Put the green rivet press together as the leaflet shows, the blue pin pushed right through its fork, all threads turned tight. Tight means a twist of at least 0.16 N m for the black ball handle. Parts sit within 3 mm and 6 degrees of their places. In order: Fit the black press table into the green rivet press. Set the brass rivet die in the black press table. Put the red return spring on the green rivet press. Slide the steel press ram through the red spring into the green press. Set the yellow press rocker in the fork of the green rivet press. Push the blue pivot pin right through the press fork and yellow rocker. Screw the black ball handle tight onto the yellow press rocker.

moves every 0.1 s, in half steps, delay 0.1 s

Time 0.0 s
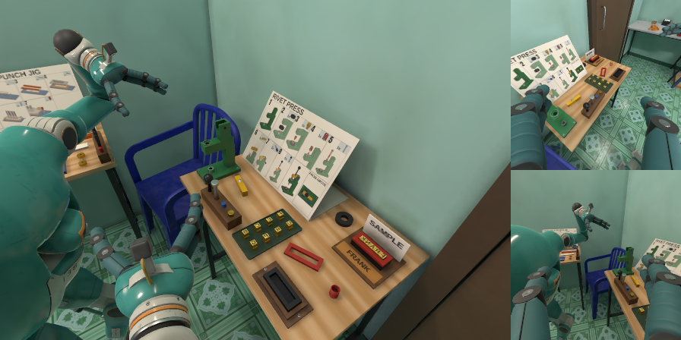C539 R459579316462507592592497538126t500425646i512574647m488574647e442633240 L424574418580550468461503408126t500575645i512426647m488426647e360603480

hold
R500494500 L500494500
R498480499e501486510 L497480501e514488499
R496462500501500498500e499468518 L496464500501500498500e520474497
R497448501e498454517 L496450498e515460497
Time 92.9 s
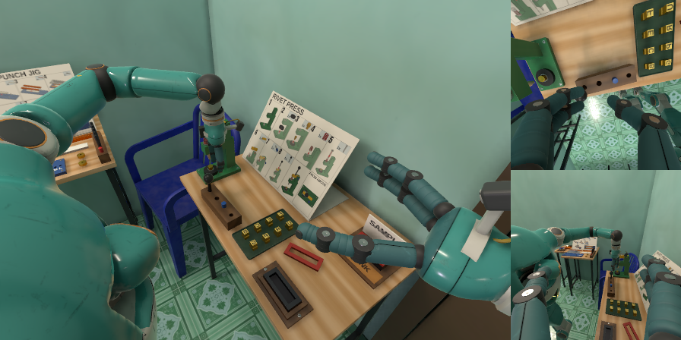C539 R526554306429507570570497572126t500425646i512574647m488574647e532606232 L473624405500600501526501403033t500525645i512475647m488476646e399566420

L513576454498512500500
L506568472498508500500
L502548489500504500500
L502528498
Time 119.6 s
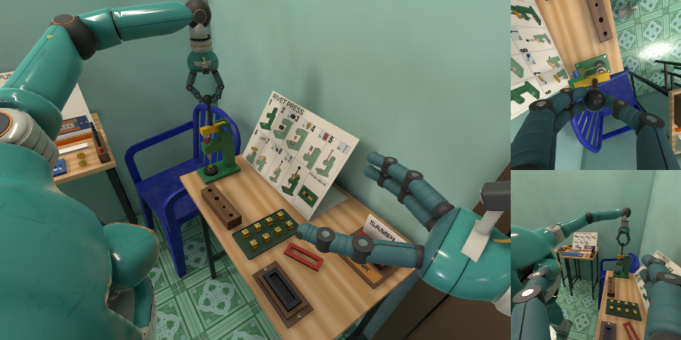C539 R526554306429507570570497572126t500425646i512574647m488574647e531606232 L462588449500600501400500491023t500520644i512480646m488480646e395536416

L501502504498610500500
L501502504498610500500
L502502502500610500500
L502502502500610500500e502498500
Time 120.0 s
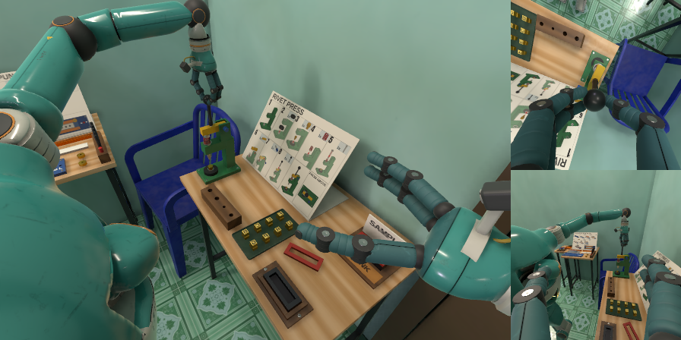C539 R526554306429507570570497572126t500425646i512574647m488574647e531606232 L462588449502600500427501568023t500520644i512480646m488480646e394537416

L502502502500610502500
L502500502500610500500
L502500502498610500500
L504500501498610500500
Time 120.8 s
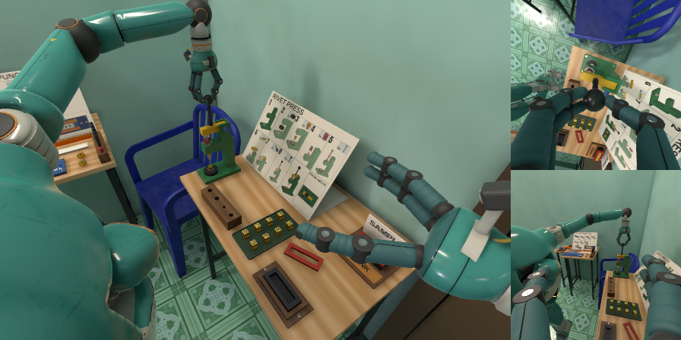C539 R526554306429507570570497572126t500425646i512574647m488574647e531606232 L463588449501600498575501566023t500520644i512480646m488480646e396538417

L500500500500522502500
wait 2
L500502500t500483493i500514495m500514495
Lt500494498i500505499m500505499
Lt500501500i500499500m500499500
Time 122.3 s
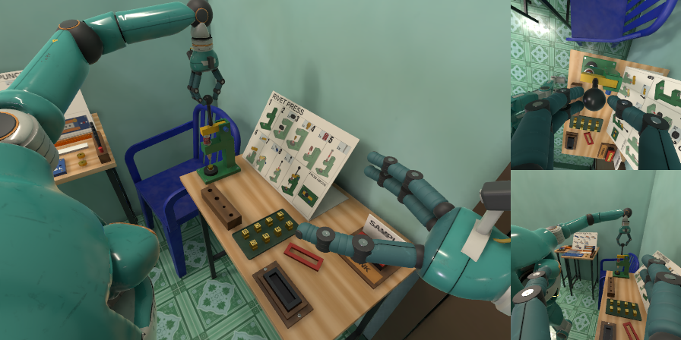C539 R526554306429507570570497572126t500425646i512574647m488574647e531606232 L463588450500600498570501571034t500526645i512475646m488475646e397539417

L498500500502386500500m500499500
L498502500500386500500
L498500500500386500500e495492497
L498500498502386500500
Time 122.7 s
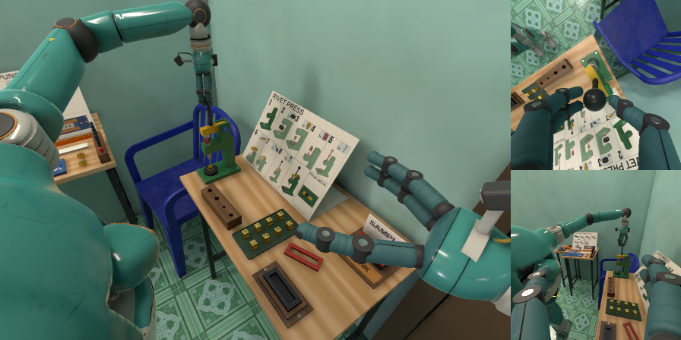C539 R526554306429507570570497572126t500425646i512574647m488574647e531606232 L463588450501600499492501600037t500527646i512474646m488474646e395538416

L498500498502386500500
L498500498500386500500
L498500498500386500500
L500500498502386500500e502490498
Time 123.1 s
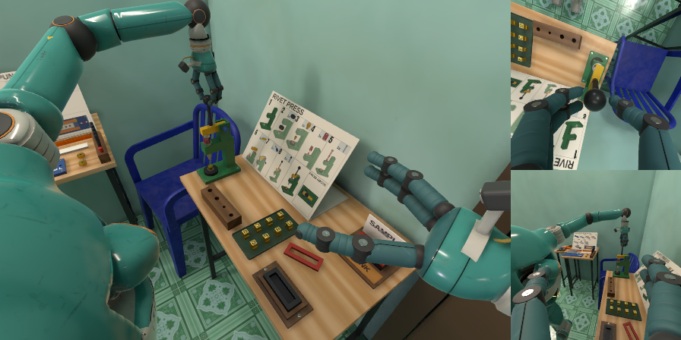C539 R526554306429507570570497572126t500425646i512574647m488574647e531606232 L462588449501600501419500558037t500527646i512474646m488474646e394537416

L500500498502386500500
L502500498500386500500
L502502498500386500500
L502500500502388500500
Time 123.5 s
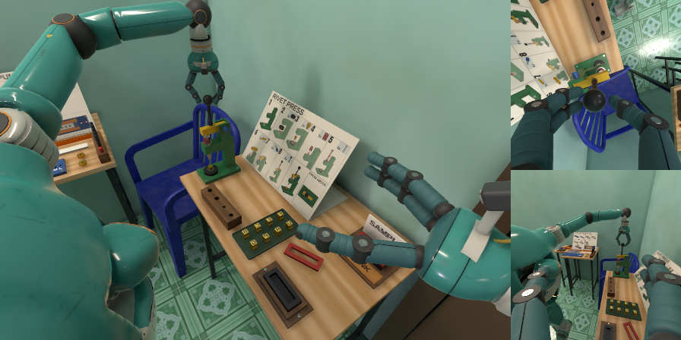C539 R526554306429507570570497572126t500425646i512574647m488574647e531606232 L462588449499600501403499475037t500527646i512474646m488474646e395536416

L502500498502388500500e503490497
L502500498500386500500
L502498500502386500500
L502500502502386500500
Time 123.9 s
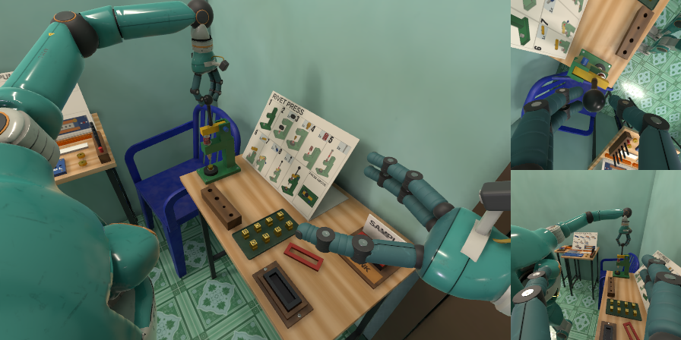C539 R526554306429507570570497572126t500425646i512574647m488574647e531606232 L463588449498600500455499410037t500527646i512474646m488474646e396535415

L502502500502386500500
L502500500500386500500e505490497
L502500500500386500500
L502500502502386500500
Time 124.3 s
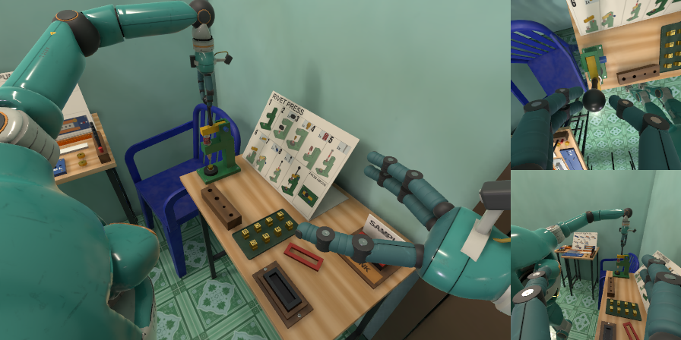C539 R526554306429507570570497572126t500425646i512574647m488574647e531606232 L463588449497600498540499408037t500527646i512474646m488474646e398534415

L500502502502394500500
L500500502502434500500
hold
hold
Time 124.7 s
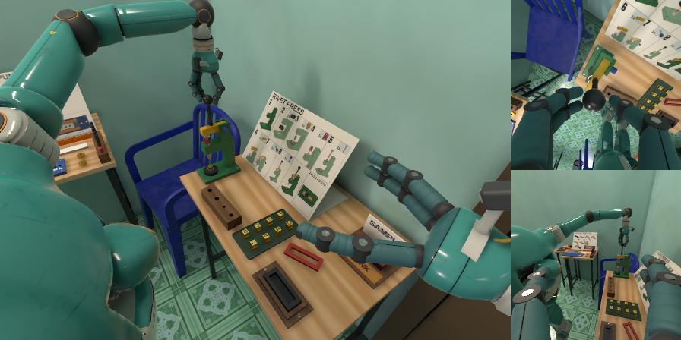C539 R526554306429507570570497572126t500425646i512574647m488574647e531606232 L463588449498600498585500448037t500527646i512474646m488474646e398534415

hold
Lt500491500i500508500m500507500
Lt500497499i500501500m500501500
Lt500490497i500508498m500507499
Lt500499500i500501500m500504500
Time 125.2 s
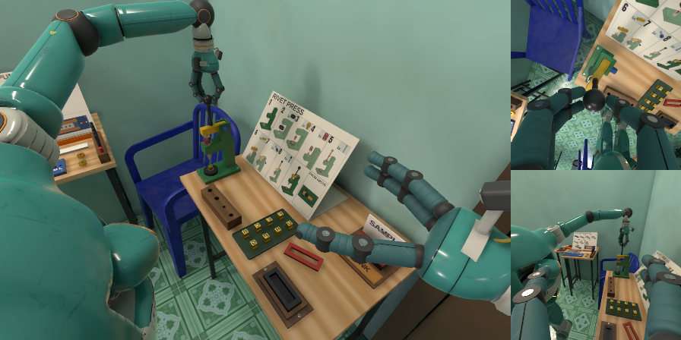C539 R526554306429507570570497572126t500425646i512574647m488574647e531606232 L463588449498600498585501448029t500523645i512477647m488477646e398534415

Lt500501501i500500501m500501501
Lt500492498i500506499m500505499
Lt500482493i500514495m500512495
hold
L500500498498524500500t500483493i500515495m500514495
L500498498498570500500m500514496
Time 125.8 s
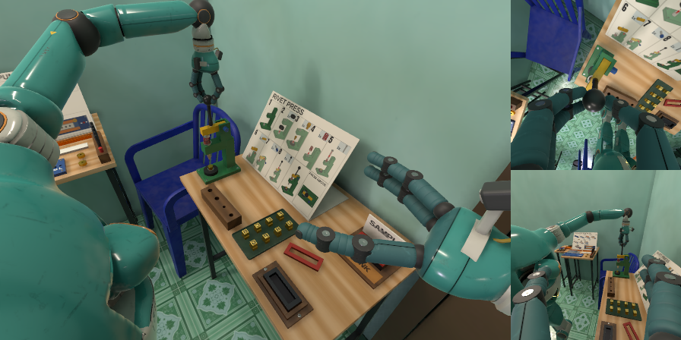C539 R526554306429507570570497572126t500425646i512574647m488574647e531606232 L463588449498600498585501448024t500520645i512479646m488479646e398534415

L500498498500604500500t500483493e498496498
L498500498500614500500t500482493i500515495
L498500498498614500500t500481492i500516495m500515495
L498500500498614500500t500478491i500518494m500517494
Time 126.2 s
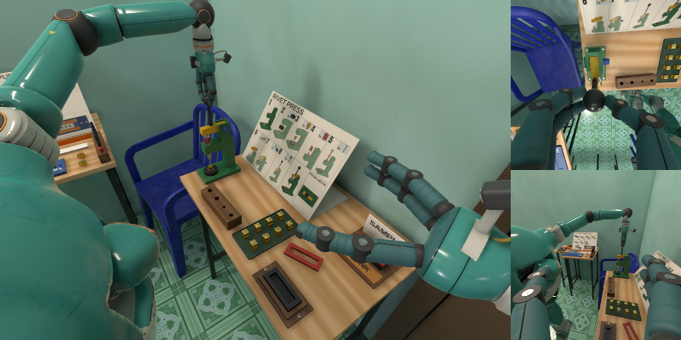C539 R526554306429507570570497572126t500425646i512574647m488574647e531606232 L463588449498600499534500406024t500520645i512479646m488479646e397534415

L498500500498614500500t500476489i500520493m500519493
L498500500498614500500
L498500500498614500500e496496499
L498500500498614500500
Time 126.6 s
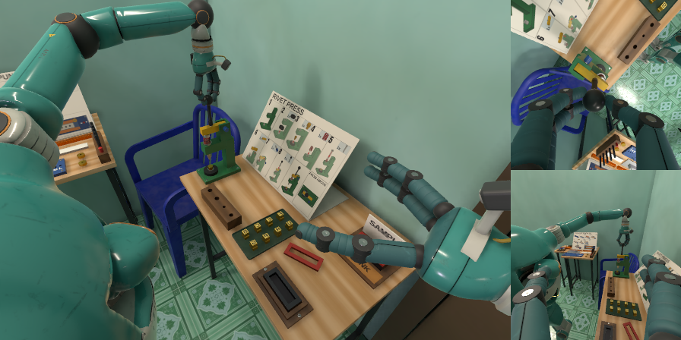C539 R526554306429507570570497572126t500425646i512574647m488574647e531606232 L463589449498600500450499413024t500520645i512479646m488479646e396536416

L500498500500614500500
L500500502500614500500
L500500502498614500500
L500500502498614500500
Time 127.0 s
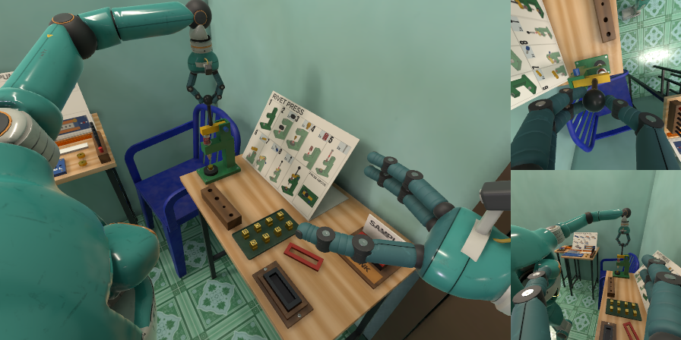C539 R526554306429507570570497572126t500425646i512574647m488574647e531606232 L462589449500600502402500482023t500520645i512479646m488479646e395536416

L500500502498614500500e498502500
L500500502498614500500
L502500502500614500500
L502500502500614500500e500502500
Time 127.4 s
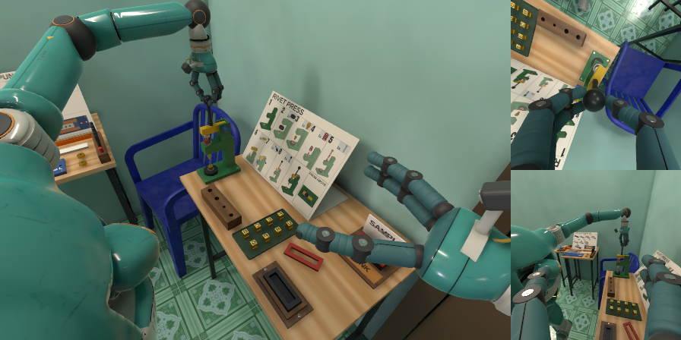C539 R526555306429507570570497572126t500425646i512574647m488574647e531606232 L462589450501600500422501563023t500520645i512479646m488479646e394537416

L502500502498614500500
L502500502498614500500
L502500500498616500500
L503498497500614500500e506498501
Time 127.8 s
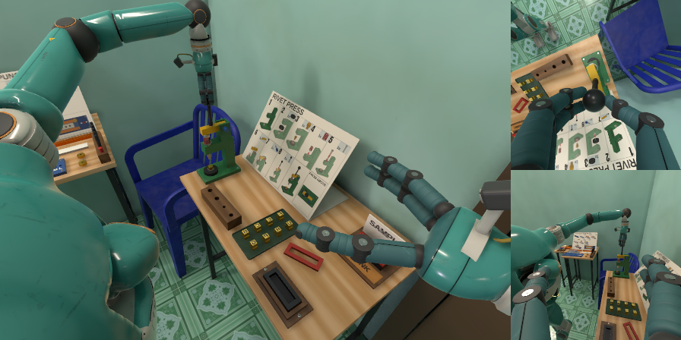C539 R526554306429507570570497572126t500425646i512574647m488574647e531606232 L463589450501600499498501600023t500520645i512479646m488479646e395538416

L503498497500614500500
L502498498498614500500
L500500500498588500500
L500498500500542500500
